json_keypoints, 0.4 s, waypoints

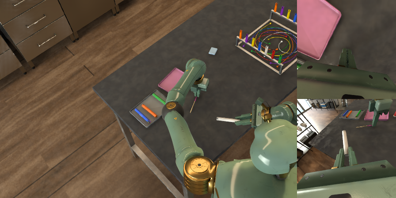R 437 130 104, -1 86 -50, 100 1 0, 14. L 620 342 17, 0 0 -100, -17 -99 0, 3. Camera -343 149 1399, 53 26 -81, 23 -96 -16
{"right": {"points": [438.2, 25.9, 164.6, 420.1, 129.4, 104.2, 454.2, 129.7, 104.1]}, "left": {"points": [620.5, 341.2, 136.8, 618.4, 330.5, 16.8, 622.2, 352.8, 16.9]}}

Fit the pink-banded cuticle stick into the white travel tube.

{"right": {"points": [438.0, 25.9, 164.7, 427.0, 129.5, 104.3, 447.0, 129.6, 104.3]}, "left": {"points": [576.2, 343.9, 216.6, 578.3, 334.0, 96.7, 573.4, 353.4, 96.6]}}
